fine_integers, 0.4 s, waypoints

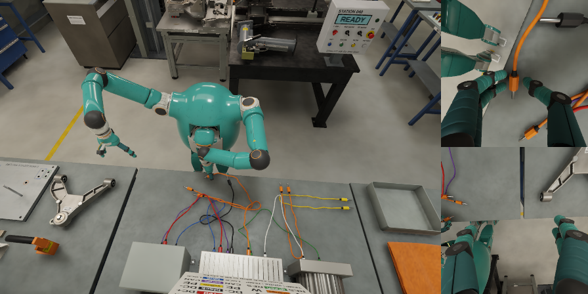R 346 -381 1145, -1 -1 -100, 0 -100 1, 126, tips 0 -75 146, 12 74 147, -12 74 147. L 255 35 848, -4 9 -100, 93 36 -1, 25, tips 0 22 146, 12 -21 146, -12 -21 147. Base. Camera 879 150 1972, -59 -5 -80, -8 100 0
34581,-38058,114520,31333,19,-138,12610,0,-7494,14556,1151,7371,14671,-1151,7372,14670,25482,3539,84779,-17232,-25240,-727,2532,0,2173,14576,1152,-2080,14634,-1151,-2058,14684,0,0,0

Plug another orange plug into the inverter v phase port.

34560,-38033,114531,31337,20,-132,12610,0,-7487,14559,1152,7360,14675,-1151,7360,14675,25482,3539,84179,-17232,-25239,-727,2517,0,2102,14498,1151,-2156,14658,-1152,-1978,14606,-6,6,0
